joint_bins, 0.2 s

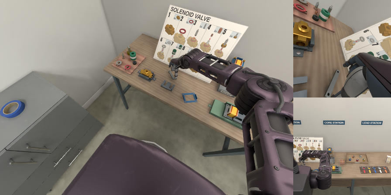R joints 82 0 -106 60 78 -37 21, 580 147 738, 0 0 -100, 67 74 0, 57, tips 13 -8 104, 13 87 105, 5 37 62, -8 34 55, -18 33 50. Torso joints 531. Base. Camera 108 34 1235, 42 26 -87, 53 -85 0

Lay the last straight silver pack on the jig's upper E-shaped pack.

124 126 129 121 131 130 118 179 128 128 128 128 128 128 128 128 128 128 128 128 128 128 128 128 128 128 128
